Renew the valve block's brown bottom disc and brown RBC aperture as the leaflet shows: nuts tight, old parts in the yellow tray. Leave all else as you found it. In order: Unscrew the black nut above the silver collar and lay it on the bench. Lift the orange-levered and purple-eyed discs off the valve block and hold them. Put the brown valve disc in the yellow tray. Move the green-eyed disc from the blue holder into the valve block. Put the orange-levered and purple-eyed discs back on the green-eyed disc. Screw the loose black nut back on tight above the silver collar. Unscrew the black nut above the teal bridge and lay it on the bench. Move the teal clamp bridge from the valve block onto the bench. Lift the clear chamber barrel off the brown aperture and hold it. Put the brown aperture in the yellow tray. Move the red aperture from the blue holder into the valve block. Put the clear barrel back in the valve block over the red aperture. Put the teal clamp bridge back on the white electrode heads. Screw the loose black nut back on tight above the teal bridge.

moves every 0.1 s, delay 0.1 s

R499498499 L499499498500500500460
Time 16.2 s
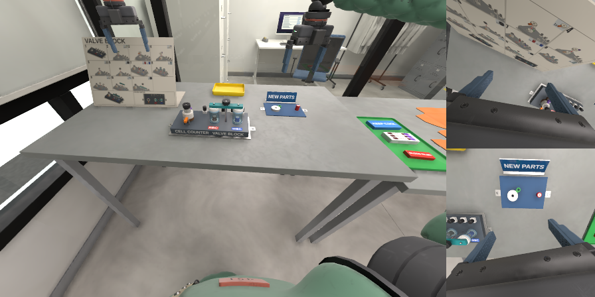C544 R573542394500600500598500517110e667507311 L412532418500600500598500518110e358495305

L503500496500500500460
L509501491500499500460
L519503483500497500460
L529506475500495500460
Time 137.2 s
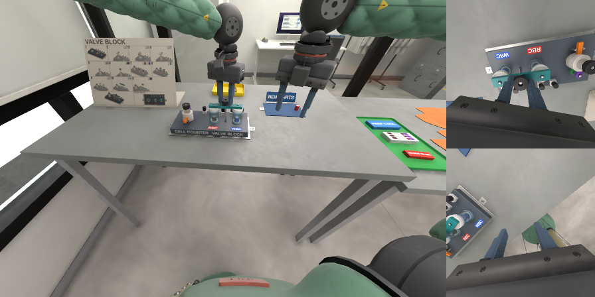C544 R550553339500600500583500444056e670504303 L505563372500600500407500536028e395475317

L499498499500446500500
L499498499500448500500
L499497499500450500500e524477487
L499496499500456500500
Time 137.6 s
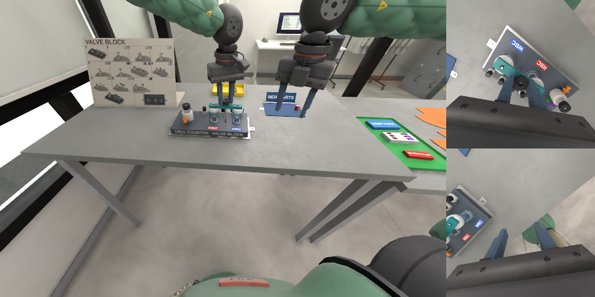C544 R550553339500600500583500444056e670504303 L505563372500600500409500457028e403463311

L499496498500464500500
L499497499500479500500
L499498499
L499498499500499500500
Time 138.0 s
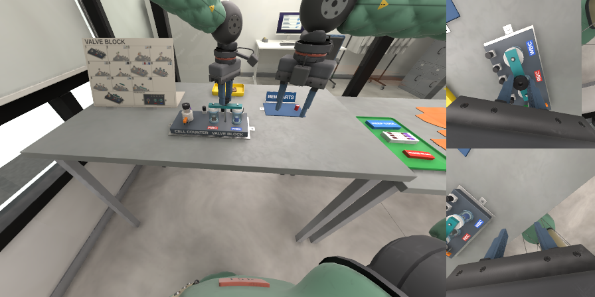C544 R550553339500600500583500444056e670503304 L505562372500600500443500418028e410455305

hold
hold
L499493498
L499487498
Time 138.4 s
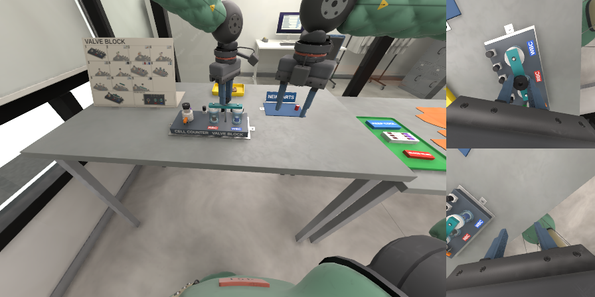C544 R550553338500600500583500444056e670503303 L505562372500600500443500418028e410454305

L499486494500503500500
L498491488500508500500
L497499478500516500500
L497507468500524500500
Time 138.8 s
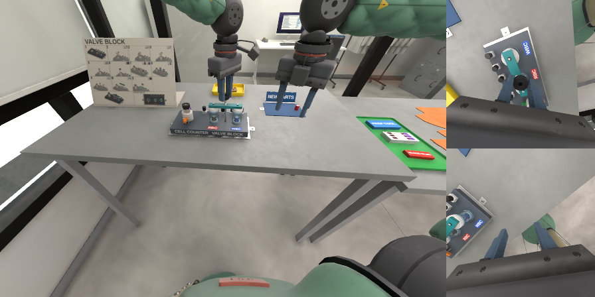C544 R550553338500600500583500444056e670503303 L504558367500600500433500426028e406454303

L497512466500530500500
L497514467500533499500
L497517471500533499500e485519513
L497521475500534500500e489520515
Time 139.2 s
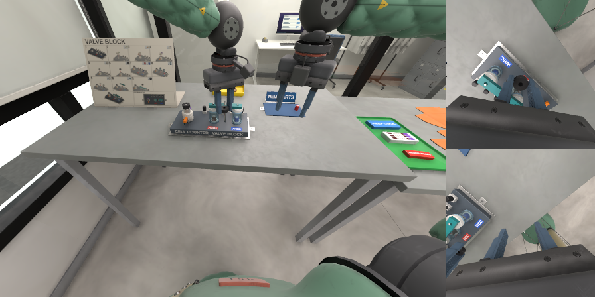C544 R550553339500600500583500444056e670503303 L504563355501600500409501459028e399457304

L498524479500534500500
L499529483500533500500
L499535487500532500500
L498537491500529500500
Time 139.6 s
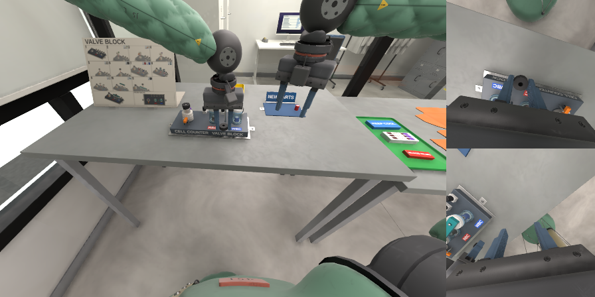C544 R550553339500600500583500444056e670504303 L503578346500600500401500515028e394469312

L499531495500519500500
L499523497500510500500e505515514
L499514498e505509509
L500506498
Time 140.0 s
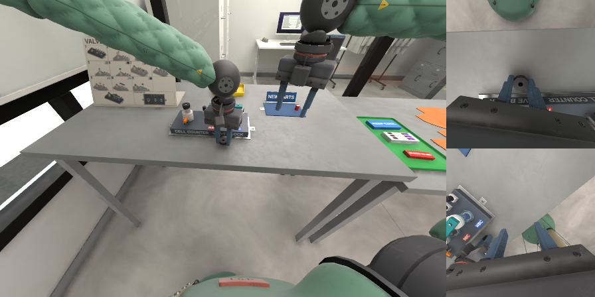C544 R550553338500600500583500444056e670504303 L503588345500600500406500534028e394475317

L500502499
L499500499500500500511
hold
hold
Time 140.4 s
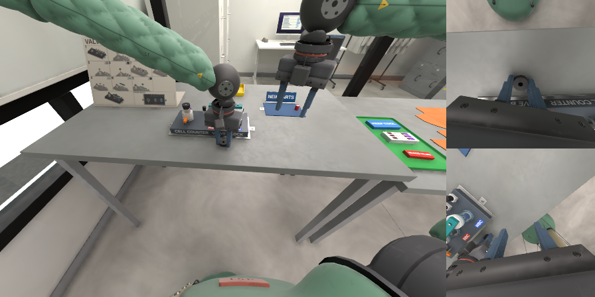C544 R550553339500600500583500444056e670503303 L503590345500600500406500534034e394476318

hold
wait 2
L499491499
L499482499501501500500
L499468500501509500500
